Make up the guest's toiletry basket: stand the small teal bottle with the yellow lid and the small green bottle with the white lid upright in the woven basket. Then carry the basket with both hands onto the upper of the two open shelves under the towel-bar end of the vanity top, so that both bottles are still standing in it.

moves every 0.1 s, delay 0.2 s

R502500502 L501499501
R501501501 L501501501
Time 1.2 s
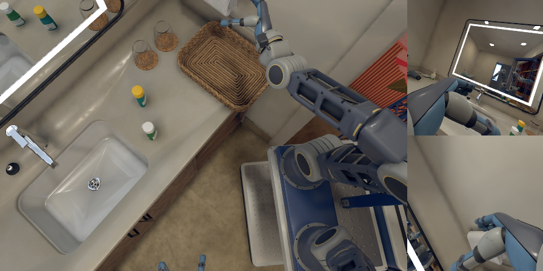C574 R520649374413515547545483588081t513490603i518589604m503590605r489590602e597625268 L490690223480522595595527514081t513510603i518411604m503411605r489410602e569628206

R501505501e499504499 L501504501e498505498
R501509501e499509499 L501508501e498510499
R501513501e499513499 L501512501e499514499
R501516501e499517500 L501515501e499517499
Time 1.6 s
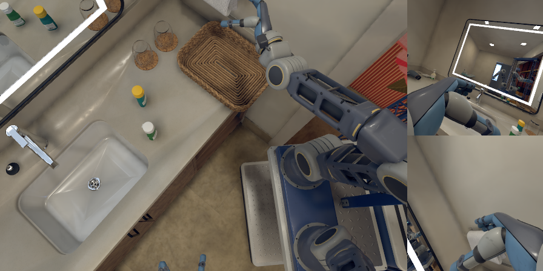C574 R520651374413515547545483588081t513490603i518589604m503590605r489590602e597625268 L490692223480522595595527514081t513510603i518411604m503411605r489410602e569628206

R502520502e499520500 L501519501e498521499
R502523503e499521501 L501522502e497523498
R502526502e499520503 L501525502e495524497
R502525502e500520502 L502525502e495523497
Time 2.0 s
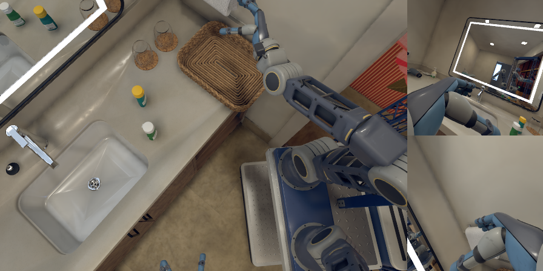C574 R520658374413515547545483588081t513490603i518589604m503590605r489590602e597632268 L490700222480522595595527514081t513510603i518411604m503411605r489410602e569635206

R502522502e499521500 L502521501e497522498
R501520502e499521500 L501519501e499521499
R501520501e499521500 L501519501e499522499
R501521501e499521500 L501521501e498522499
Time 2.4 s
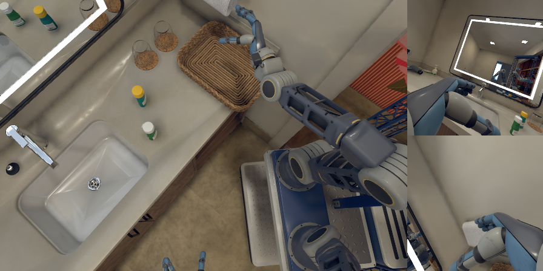C574 R520669374413515547545483588081t513490603i518589604m503590605r489590602e597641269 L490710222480522595595527514081t513510603i518411604m503411605r489410602e568645206

R502522501e499521500 L501521501e497522498
R502521502e499520500 L501520502e498521499
R502520502e499520500 L501519502e499521499
R501521502e499520500 L501520501e498522498
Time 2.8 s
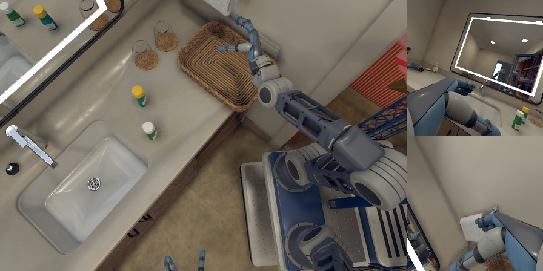C574 R520678374413515547545483588081t513490603i518589604m503590605r489590602e597650269 L490719223480522595595527514081t513510603i518411604m503411605r489410602e568654206

R501521501e499521500 L501520501e498522499
R501522501e499521500 L501521501e498522499
R501521501e499521500 L501520501e498522499
R501520502e499521500 L501519501e499521499
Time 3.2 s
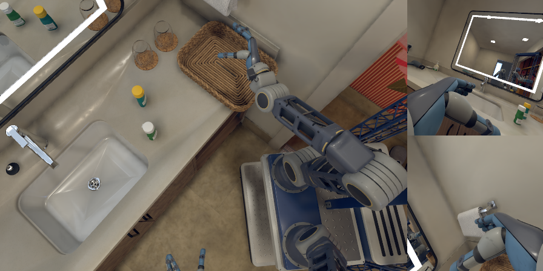C574 R520687374413515547545483588081t513490603i518589604m503590605r489590602e597659269 L490728223480522595595527514081t513510603i518411604m503411605r489410602e568663206

R502521502e499521500 L501520501e498522499
R502522502e499521500 L501521501e498522498
R501521501e499521500 L501520501e498522499
R501520501e499521500 L501520501e498522499
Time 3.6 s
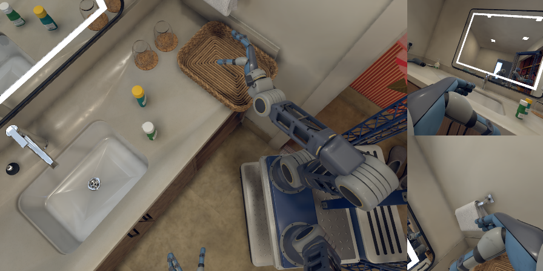C574 R520696374413515547545483588081t513490603i518589604m503590605r489590602e597668269 L490737223480522595595527514081t513510603i518411604m503411605r489410602e568672206

R501521501e499521500 L501520501e498522498
R502521502e499521500 L501520501e498522498
R502521502e499521500 L501520501e499521499
R501521501e499521500 L501520501e498522499
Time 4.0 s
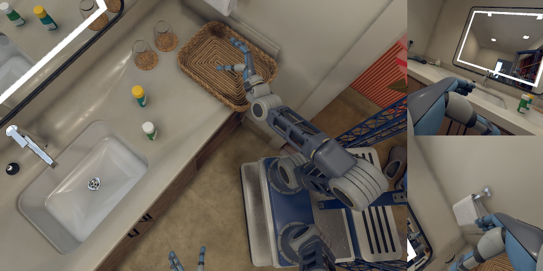C574 R520705374413515547545483588081t513490603i518589604m503590605r489590602e597677269 L490746223480522595595527514081t513510603i518411604m503411605r489410602e568681206

R501521501e499521500 L501520501e498522499
R501521501e499521500 L501520501e498522499
R501520501e499521500 L501520501e499522499
R501520501e499521500 L501520501e499522499
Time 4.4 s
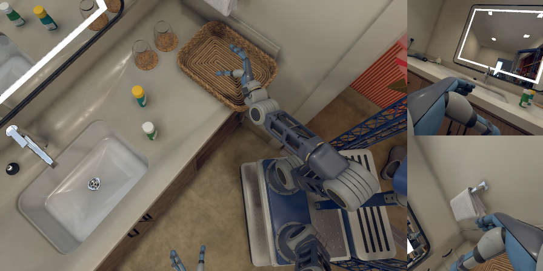C574 R520714374413515547545483588081t513490603i518589604m503590605r489590602e596686269 L490755223480522595595527514081t513510603i518411604m503411605r489410602e568690206

R502520501e499521499 L501519501e499521500
R502517502e499521498 L501515501e501520501
R501512502e499518498 L500511502e502517501
R501508501e499511499 L500507501e500511500
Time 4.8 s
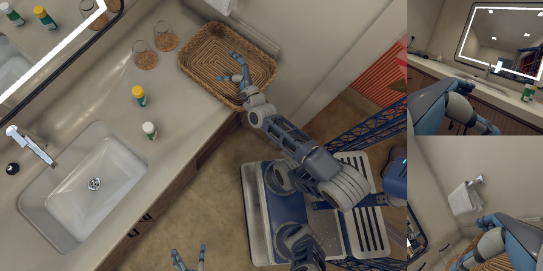C574 R521722374413515547545483588081t513490603i518589604m503590605r489590602e597696269 L490764222480522595595527514081t513510603i518411604m503411605r489410602e568699206

Re499504499 L501504501e498505499
hold
hold
hold
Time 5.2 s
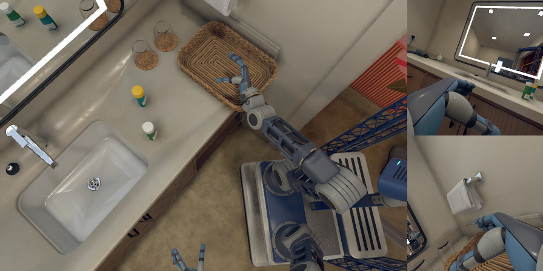C574 R520725374413515547545483588081t513490603i518589604m503590605r489590602e597701268 L490766223480522595595527514081t513510603i518411604m503411605r489410602e569703207

R498503505498498500500m500499500r500499500
R495506510496496499500m500499500r500497500
R491510516493494498500t500508502i500495501m500498500
R488513521492492498500t500504501i500496501m500495500r500496500
R485516525491492500500t500504501i500496501
